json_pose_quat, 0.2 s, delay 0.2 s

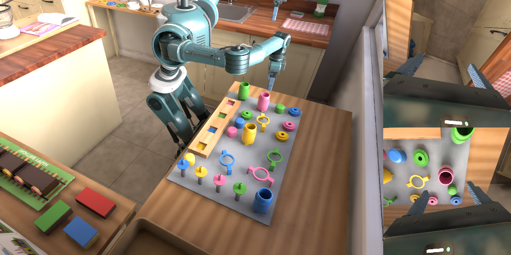R 483 -58 176, 0 0 -100, -5 100 0, 92. L 430 416 341, 0 0 -100, 0 100 0, 110. Base. Camera 441 -1120 791, -23 70 -68, 95 32 0
{"right": {"position": [0.483, -0.058, 0.176], "rotation": [0.002, -0.025, 1.000, -0.001], "gripper": 0.092}, "left": {"position": [0.430, 0.416, 0.341], "rotation": [0.000, 0.000, 1.000, 0.000], "gripper": 0.110}, "base": [0.000, 0.000, 0.000]}

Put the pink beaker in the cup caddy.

{"right": {"position": [0.480, -0.057, 0.132], "rotation": [-0.001, -0.029, 1.000, 0.002], "gripper": 0.063}}
